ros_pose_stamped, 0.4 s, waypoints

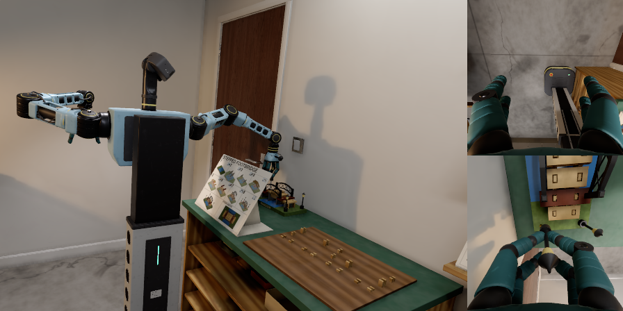R 107 -749 141, -1 1 -100, 1 100 1, 0, tips 18 -7 131, 19 9 131, -19 6 130, -19 -5 130. L 450 208 279, 0 0 -100, 0 -100 0, 112, tips 19 66 131, 19 -66 131, -19 -66 131, -19 66 131. Base. Camera -1324 402 567, 84 -52 -18, -51 -85 9
right_pose: {position: {x: 0.1073, y: -0.7491, z: 0.1405}, orientation: {x: -0.003, y: -1.000, z: -0.006, w: 0.006}}
right_gripper: {position: 0.0001}
right_thumb: {thumb_x: 0.0185, thumb_y: -0.0069, thumb_z: 0.1307}
right_index: {index_x: 0.0186, index_y: 0.0094, index_z: 0.1313}
right_middle: {middle_x: -0.0186, middle_y: 0.0056, middle_z: 0.1299}
right_ring: {ring_x: -0.0186, ring_y: -0.0054, ring_z: 0.1300}
left_pose: {position: {x: 0.4497, y: 0.2076, z: 0.2794}, orientation: {x: -1.000, y: -0.001, z: 0.000, w: 0.001}}
left_gripper: {position: 0.1117}
left_thumb: {thumb_x: 0.0186, thumb_y: 0.0661, thumb_z: 0.1311}
left_index: {index_x: 0.0186, index_y: -0.0661, index_z: 0.1310}
left_middle: {middle_x: -0.0186, middle_y: -0.0661, middle_z: 0.1310}
left_ring: {ring_x: -0.0186, ring_y: 0.0661, ring_z: 0.1310}
base: {forward: 0.0000, left: 0.0000, turn_left: 0.000}

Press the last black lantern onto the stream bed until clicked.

right_pose: {position: {x: 0.1237, y: -0.7587, z: 0.0833}, orientation: {x: -0.003, y: -1.000, z: -0.002, w: -0.002}}
right_gripper: {position: 0.0000}
right_thumb: {thumb_x: 0.0185, thumb_y: 0.0022, thumb_z: 0.1267}
right_index: {index_x: 0.0186, index_y: -0.0079, index_z: 0.1227}
right_middle: {middle_x: -0.0186, middle_y: -0.0080, middle_z: 0.1230}
right_ring: {ring_x: -0.0186, ring_y: 0.0080, ring_z: 0.1231}
left_pose: {position: {x: 0.4494, y: 0.2076, z: 0.2795}, orientation: {x: -1.000, y: -0.001, z: 0.000, w: 0.001}}
